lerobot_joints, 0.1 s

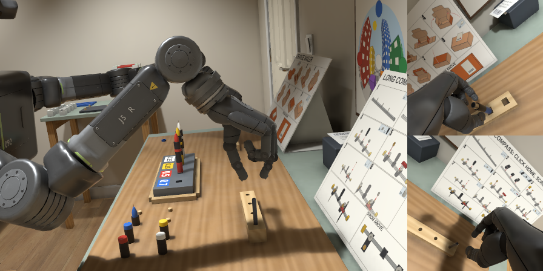R joints 72 35 -25 75 42 -93 11, 643 -344 139, 0 0 -100, 100 0 0, 9, tips 15 30 124, 15 64 126, 7 43 74, -9 40 66, -21 39 60. L joints 91 45 -75 81 63 -70 37, 644 274 90, 0 0 -100, -100 0 0, 13, tips 15 -27 124, 15 -67 125, 7 -43 74, -10 -40 66, -21 -39 59. Torso joints 232. Base. Camera 581 -996 371, -2 97 -24, 100 0 -10
{"right_j1.pos": 72.3, "right_j2.pos": 35.0, "right_j3.pos": -25.3, "right_j4.pos": 75.2, "right_j5.pos": 41.5, "right_j6.pos": -92.6, "right_j7.pos": 11.1, "right_grip.pos": 9, "right_thumb_x.pos": 14.8, "right_thumb_y.pos": 29.7, "right_thumb_z.pos": 124.2, "right_index_x.pos": 15.1, "right_index_y.pos": 63.9, "right_index_z.pos": 125.5, "right_middle_x.pos": 6.5, "right_middle_y.pos": 43.4, "right_middle_z.pos": 74.0, "right_ring_x.pos": -9.5, "right_ring_y.pos": 40.3, "right_ring_z.pos": 65.7, "right_little_x.pos": -21.2, "right_little_y.pos": 39.2, "right_little_z.pos": 59.7, "left_j1.pos": 90.9, "left_j2.pos": 45.4, "left_j3.pos": -75.2, "left_j4.pos": 81.4, "left_j5.pos": 63.3, "left_j6.pos": -70.3, "left_j7.pos": 36.6, "left_grip.pos": 14, "left_thumb_x.pos": 15.2, "left_thumb_y.pos": -26.9, "left_thumb_z.pos": 124.1, "left_index_x.pos": 15.1, "left_index_y.pos": -67.1, "left_index_z.pos": 125.4, "left_middle_x.pos": 6.6, "left_middle_y.pos": -43.4, "left_middle_z.pos": 73.7, "left_ring_x.pos": -9.5, "left_ring_y.pos": -39.8, "left_ring_z.pos": 66.1, "left_little_x.pos": -20.9, "left_little_y.pos": -39.4, "left_little_z.pos": 59.2, "t1.pos": 231.7, "forward.pos": 0.0, "left.pos": 0.0, "turn_left.pos": 0.0}

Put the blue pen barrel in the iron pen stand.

{"right_j1.pos": 72.3, "right_j2.pos": 35.0, "right_j3.pos": -25.3, "right_j4.pos": 75.3, "right_j5.pos": 41.5, "right_j6.pos": -92.6, "right_j7.pos": 11.1, "right_grip.pos": 9, "right_thumb_x.pos": 15.0, "right_thumb_y.pos": 29.8, "right_thumb_z.pos": 124.0, "right_index_x.pos": 15.0, "right_index_y.pos": 64.5, "right_index_z.pos": 125.2, "right_middle_x.pos": 6.5, "right_middle_y.pos": 43.4, "right_middle_z.pos": 74.0, "right_ring_x.pos": -9.5, "right_ring_y.pos": 40.2, "right_ring_z.pos": 65.7, "right_little_x.pos": -21.0, "right_little_y.pos": 39.2, "right_little_z.pos": 59.8, "left_j1.pos": 90.4, "left_j2.pos": 45.5, "left_j3.pos": -75.3, "left_j4.pos": 81.5, "left_j5.pos": 63.0, "left_j6.pos": -69.8, "left_j7.pos": 36.8, "left_grip.pos": 14, "left_thumb_x.pos": 15.0, "left_thumb_y.pos": -27.3, "left_thumb_z.pos": 124.2, "left_index_x.pos": 14.8, "left_index_y.pos": -66.2, "left_index_z.pos": 125.3, "left_middle_x.pos": 6.6, "left_middle_y.pos": -43.5, "left_middle_z.pos": 73.6, "left_ring_x.pos": -9.6, "left_ring_y.pos": -39.9, "left_ring_z.pos": 65.4, "left_little_x.pos": -21.2, "left_little_y.pos": -39.9, "left_little_z.pos": 58.9, "t1.pos": 231.7, "forward.pos": 0.0, "left.pos": 0.1, "turn_left.pos": 0.0}
